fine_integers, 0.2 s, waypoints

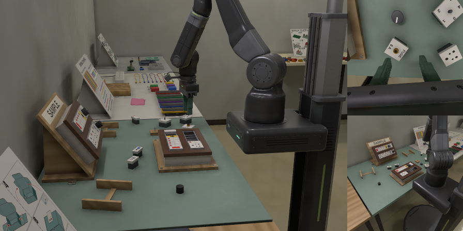R 304 -258 97, 0 1 -100, 13 -99 -1, 53. Base. Camera 552 1292 544, -11 -95 -29, -99 12 -1
30391,-25763,9680,-31226,-2044,-6,5287,0,0,0

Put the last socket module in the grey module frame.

29930,-31843,9220,-30566,-7054,39,5287,-19,-8,0
